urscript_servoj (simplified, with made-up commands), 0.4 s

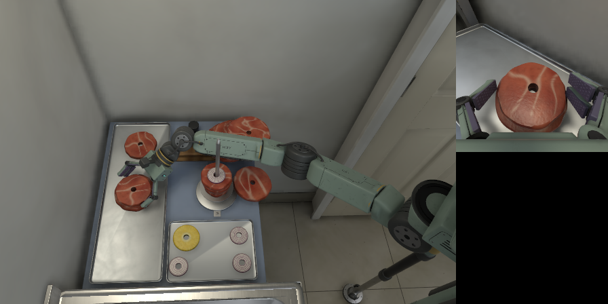R joints 6 72 -66 47 -79 54 -57, 935 375 37, 20 79 -57, 98 -19 8, 120. Torso joints 607. Base. Camera 388 591 1089, 33 -43 -84, -75 -66 4
servoj([0.1112, 1.2616, -1.1586, 0.8218, -1.3740, 0.9436, -1.0023])
rq_move(1)
set_torso([0.607])
set_base([0.000, 0.000, 0.0000])

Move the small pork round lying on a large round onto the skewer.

servoj([0.1092, 1.2625, -1.1578, 0.8175, -1.3736, 0.9429, -1.0046])
rq_move(28)
set_base([0.000, 0.000, 0.0002])
